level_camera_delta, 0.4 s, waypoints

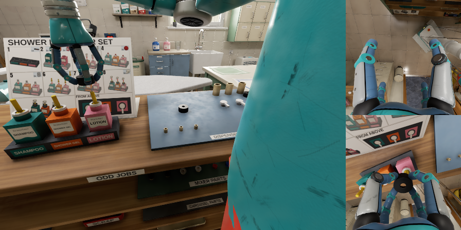R -227 101 354, 1 100 0, 63 0 -78, 34, tips 0 -24 123, 23 0 123, 0 23 123, -23 0 123. L -456 -42 -141, 0 100 0, 53 0 85, 126, tips 0 73 123, 73 0 123, 0 -73 123, -73 0 123. Base. Head -58 31. Camera 281, 0 52 86, 100 0 0

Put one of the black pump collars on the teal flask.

R347509441500461500485t500510496i485500494m500485494r516500493 L500500500 B500500500
